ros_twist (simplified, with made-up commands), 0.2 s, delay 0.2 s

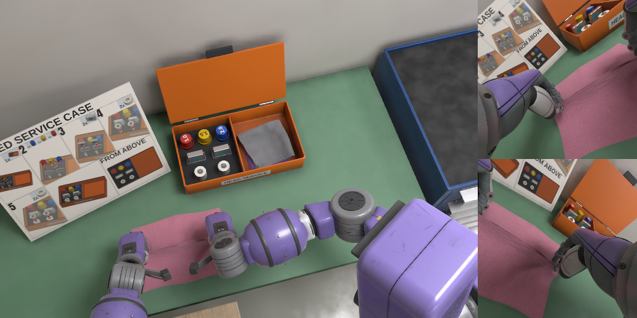R 426 206 36, 1 0 -100, 99 -15 1, 0, tips 15 43 122, 21 57 125, 4 56 124, -12 53 122. L 457 398 35, 1 0 -100, -99 15 -1, 0, tips 16 -42 122, 21 -57 125, 4 -57 125, -12 -54 122. Base. Camera 69 255 1300, 39 -13 -91, -38 -93 -3

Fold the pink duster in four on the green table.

right_twist: {linear: {x: -0.002, y: -0.001, z: 0.072}, angular: {x: 0.00, y: 0.00, z: 0.00}}
right_gripper: {position: 0.000}
right_thumb: {thumb_x: 0.000, thumb_y: 0.000, thumb_z: 0.000}
right_index: {index_x: 0.000, index_y: 0.000, index_z: 0.000}
right_middle: {middle_x: 0.000, middle_y: 0.000, middle_z: 0.000}
right_ring: {ring_x: 0.000, ring_y: 0.000, ring_z: 0.000}
left_twist: {linear: {x: 0.000, y: 0.000, z: 0.072}, angular: {x: 0.00, y: 0.00, z: 0.00}}
left_gripper: {position: 0.000}
left_thumb: {thumb_x: 0.000, thumb_y: 0.000, thumb_z: 0.000}
left_index: {index_x: 0.001, index_y: 0.005, index_z: -0.002}
left_middle: {middle_x: 0.000, middle_y: 0.005, middle_z: -0.002}
left_ring: {ring_x: 0.000, ring_y: 0.000, ring_z: 0.000}
cmd_vel: {linear: {x: 0.000, y: 0.000}, angular: {z: 0.00}}
